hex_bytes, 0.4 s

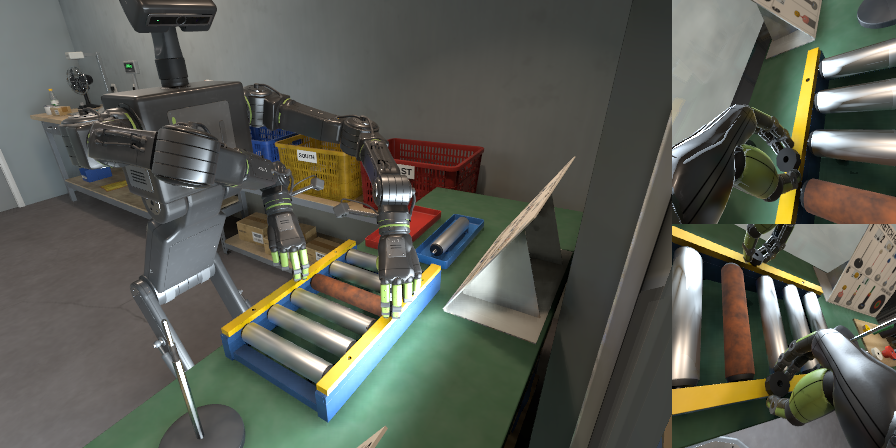R -117 470 753, 0 100 1, 31 1 -95, 26, tips 15 24 125, 24 66 125, 6 64 126, -10 40 66, -21 39 60. L 75 469 609, 0 100 0, 3 0 100, 27, tips 15 -26 124, 24 -67 125, 6 -68 125, -10 -40 66, -21 -40 60. Base. Camera 562, -3 43 90, 100 6 0

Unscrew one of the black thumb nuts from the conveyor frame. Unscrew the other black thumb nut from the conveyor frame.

8027F88038057FB7C6ED38269757717E47447CB8007647B38018007C880E7FD7D68087FD7FA7FF8037C7E8480C77A7D57F684C7EF8018417EA8018017C77FC7FF7D4800800800
